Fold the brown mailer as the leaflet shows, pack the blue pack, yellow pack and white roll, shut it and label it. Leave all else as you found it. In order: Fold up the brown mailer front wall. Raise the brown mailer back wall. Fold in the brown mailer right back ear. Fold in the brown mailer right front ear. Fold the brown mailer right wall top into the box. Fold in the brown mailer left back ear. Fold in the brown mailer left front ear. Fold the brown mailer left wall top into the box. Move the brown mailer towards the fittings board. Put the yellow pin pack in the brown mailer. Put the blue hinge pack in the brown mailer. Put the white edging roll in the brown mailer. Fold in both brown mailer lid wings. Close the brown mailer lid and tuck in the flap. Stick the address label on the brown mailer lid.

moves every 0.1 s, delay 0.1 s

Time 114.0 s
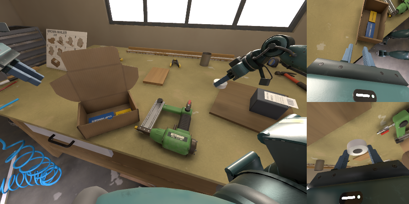C540 R577574369464585539427500432057e626541279 L402555343551583522540500408030e394536264 E474540

R433498495500471500500
R433499494500472500500
R434499493500474500500
R435499491500476500500e472497540 Le500499500
R436499488500479500500
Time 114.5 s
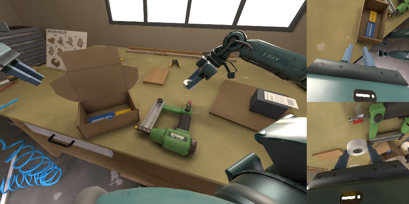C540 R540574366450585515471500404057e616541301 L402555343551583522540500408030e394536264 E474540

R437499486501481500500
R438501483500483501500
R437500481500485501500
R436500479500486500500
R436501478500486500500e454495527
